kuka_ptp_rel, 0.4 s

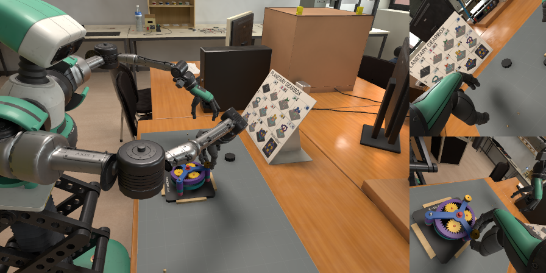R joints 98 21 -87 66 119 -77 -74, 559 0 828, 0 -1 -100, -40 92 -1, 24, tips 15 27 125, 24 66 125, 6 66 125, -10 40 66, -21 39 59. L joints 114 70 -104 102 81 -50 20, 596 297 861, 0 0 -100, -96 28 0, 67, tips 15 -6 124, 24 -88 125, 6 -87 125, -10 -40 66, -21 -39 60. Torso joints 157. Base. Camera 401 -784 1377, 16 86 -49, 98 -17 2

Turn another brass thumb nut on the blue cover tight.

R: PTP_REL {A1 2.04, A2 -14.82, A3 -1.95, A4 -22.16, A5 0.54, A6 -20.69, A7 -30.87}
R: GRIP(23.6)
L: PTP_REL {A1 0.35, A2 0.27, A3 0.26, A4 0.54, A5 -0.21, A6 -0.13, A7 0.36}
L: GRIP(66.4)
SET_torso({t1 -2.0})
